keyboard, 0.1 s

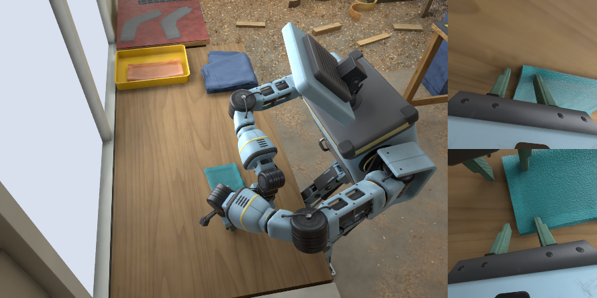R 116 1177 713, -20 98 -2, -35 -6 93, 47. L 23 1177 674, 17 98 14, -35 -7 93, 46. Base. Camera 1198, 0 75 66, 100 0 0

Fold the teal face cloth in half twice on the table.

R> f2 L> f2
